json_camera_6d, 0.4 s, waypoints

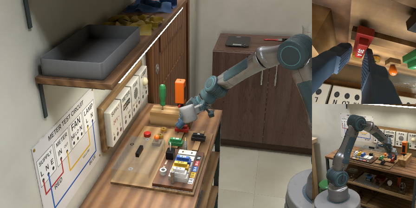R 104 92 1845, -58 65 49, -28 40 -87, 23. Base. Camera 984, -4 -89 -45
{"arm": {"position": [0.104, 0.092, 1.845], "rotation": [0.763, 0.644, 0.051, -0.282, 0.403, -0.871], "gripper": 0.023}, "base": [0.000, 0.000, 0.000]}

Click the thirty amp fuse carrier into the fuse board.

{"arm": {"position": [0.105, 0.093, 1.846], "rotation": [0.764, 0.643, 0.050, -0.282, 0.403, -0.871], "gripper": 0.000}, "base": [0.000, 0.000, 0.000]}
